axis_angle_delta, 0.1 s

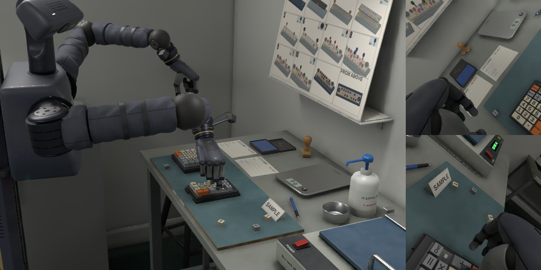R 519 -61 64, 0 -1 -100, 13 -99 1, 14, tips 15 26 124, 15 67 125, 7 44 74, -10 40 66, -21 39 59. L 502 297 222, -8 2 -100, -97 21 8, 11, tips 15 -28 125, 15 -65 126, 6 -44 74, -10 -40 66, -21 -39 59. Base. Camera 143 -1485 793, 21 91 -36, 97 -23 1

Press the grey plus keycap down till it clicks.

right position: 0.1 -0.9 0.1; rotation: -0.99 -0.14 0.00 6.8; gripper: 1.4; thumb: 0.0 0.0 0.0; index: -0.1 -0.1 0.0; middle: 0.0 0.0 0.0; ring: 0.0 0.0 0.0; little: -0.1 0.0 0.0
left position: 0.0 0.0 0.0; gripper: 1.1; thumb: 0.0 0.0 0.0; index: 0.0 0.0 0.0; middle: 0.0 0.0 0.0; ring: 0.0 0.0 0.0; little: 0.0 0.0 0.0
base: 0.0 0.0 0.0
